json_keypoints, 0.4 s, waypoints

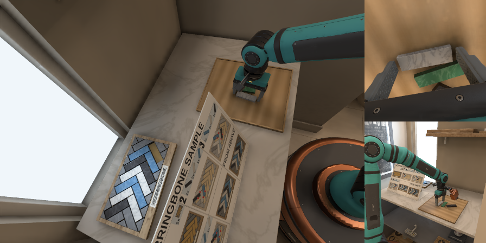R 540 -267 28, 0 0 -100, 96 -28 0, 90. Base. Camera 623 198 649, 22 -43 -88, -97 -21 -14
{"arm": {"points": [540.4, -266.4, 147.8, 487.3, -251.2, 27.8, 593.2, -282.0, 27.7]}, "base": [0.0, 0.0, 0.000]}

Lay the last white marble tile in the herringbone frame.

{"arm": {"points": [540.6, -266.3, 147.2, 496.8, -253.6, 27.3, 583.6, -278.9, 27.1]}}
